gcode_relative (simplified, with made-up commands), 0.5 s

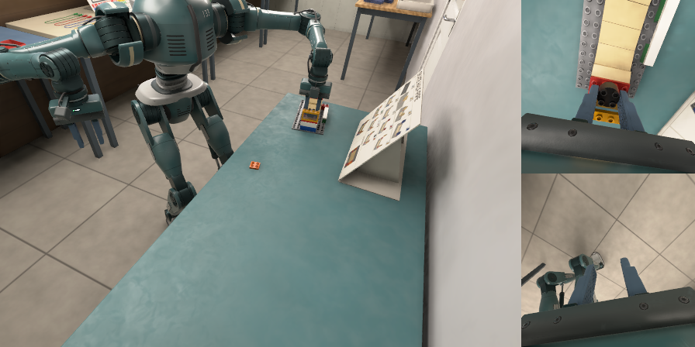R 269 -423 150, 0 0 -100, -28 -96 0, 38. L 436 313 76, 0 0 -100, 83 55 0, 30. Base. Camera 1052 -521 632, -54 52 -66, 65 75 5

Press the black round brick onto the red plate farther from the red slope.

T2 G91 G1 X0.2 Y-0.6 Z-13.6 A0.0 B0.0 C0.0 S20.6
